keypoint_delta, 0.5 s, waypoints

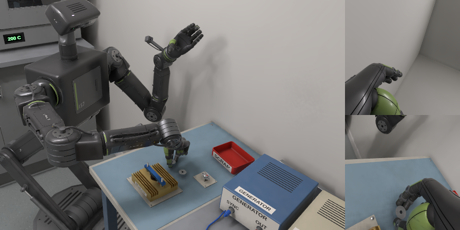R 36 739 893, 0 100 -1, 32 1 95, 21, tips 14 29 124, 24 64 125, 5 65 125, -10 43 55, -22 42 50. L 53 364 1109, 3 -33 -94, -67 69 -26, 96, tips 15 12 123, 21 -106 124, 4 -106 125, -13 -107 122, -28 -104 102. Base. Camera 756, 3 52 85, 100 -5 0

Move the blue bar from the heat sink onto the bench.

R500500500495500486504500513t501493500i500508500m501507500r500498508l500498506 L500500500t500500500i500500500m500500500r500500500 B500500500
